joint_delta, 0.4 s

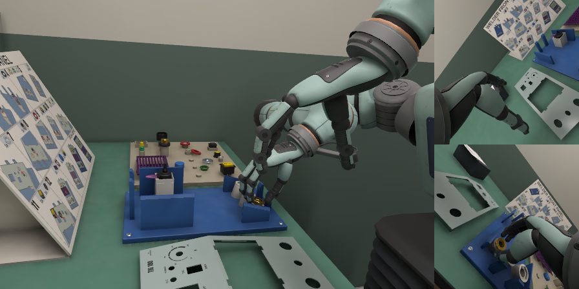R joints 82 51 -56 139 73 -122 121, 497 -66 37, 27 3 -96, 94 20 27, 29, tips 13 19 105, 21 60 106, 5 60 105. L joints 136 75 -86 123 115 -96 108, 515 138 182, -1 0 -100, -100 -1 1, 81, tips 13 10 103, 18 -89 104, 3 -90 105. Torso joints 100. Base. Camera 661 447 294, -15 -94 -29, -99 13 7

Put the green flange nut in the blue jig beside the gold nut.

R511503505505521490510501t500499500m500500500
